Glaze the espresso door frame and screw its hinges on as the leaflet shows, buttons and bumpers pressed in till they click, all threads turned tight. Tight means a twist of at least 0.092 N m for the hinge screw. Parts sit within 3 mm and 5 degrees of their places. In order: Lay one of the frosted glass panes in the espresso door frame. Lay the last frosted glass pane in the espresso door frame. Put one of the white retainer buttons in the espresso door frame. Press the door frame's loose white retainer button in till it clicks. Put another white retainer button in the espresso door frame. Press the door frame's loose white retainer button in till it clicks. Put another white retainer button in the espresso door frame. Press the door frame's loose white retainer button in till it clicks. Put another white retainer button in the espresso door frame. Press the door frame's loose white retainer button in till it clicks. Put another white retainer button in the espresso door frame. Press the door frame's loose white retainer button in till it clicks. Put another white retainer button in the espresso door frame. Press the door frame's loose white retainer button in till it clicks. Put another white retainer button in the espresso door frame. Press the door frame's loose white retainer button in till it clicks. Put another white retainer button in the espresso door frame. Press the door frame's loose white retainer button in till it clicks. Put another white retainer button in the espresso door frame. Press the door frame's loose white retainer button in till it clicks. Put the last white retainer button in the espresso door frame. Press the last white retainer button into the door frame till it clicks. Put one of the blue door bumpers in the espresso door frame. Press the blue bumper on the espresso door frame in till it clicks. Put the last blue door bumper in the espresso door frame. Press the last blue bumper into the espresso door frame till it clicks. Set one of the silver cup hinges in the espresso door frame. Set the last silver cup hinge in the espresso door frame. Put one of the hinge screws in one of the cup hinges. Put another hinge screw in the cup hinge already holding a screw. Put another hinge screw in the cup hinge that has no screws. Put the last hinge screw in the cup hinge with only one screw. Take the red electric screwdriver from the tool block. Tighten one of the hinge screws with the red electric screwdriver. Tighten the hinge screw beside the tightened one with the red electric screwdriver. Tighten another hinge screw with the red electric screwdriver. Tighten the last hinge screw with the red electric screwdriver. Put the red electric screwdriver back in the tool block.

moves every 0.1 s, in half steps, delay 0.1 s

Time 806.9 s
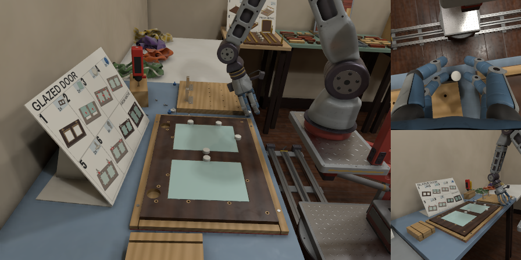C531 R560623501546589495487501401030t519477647i518523647m482523647r482477647e571484490

Rt500505500i500495500m500495500r500506500
Rt500505500i500495500m500495500r500505500
Rt500501500i500499500m500499500r500502500
Rt500503499i500495498m500494498r500506498
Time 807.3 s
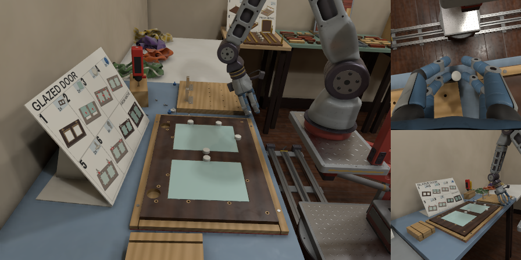C531 R560623501546589495487501401018t519484647i518517647m482518647r482483647e571483490

Rt500506497i500491496m500489495r500511495
Rt500508496i500488495m500487494r500514494
Ri500491497
Rt500502499m500488496
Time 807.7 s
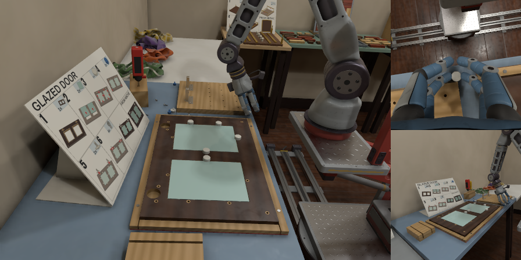C531 R560623501546589495487501401002t519490643i518508643m482516646r482485646e571483490

Ri500499500
hold
hold
R500498500
R500484500
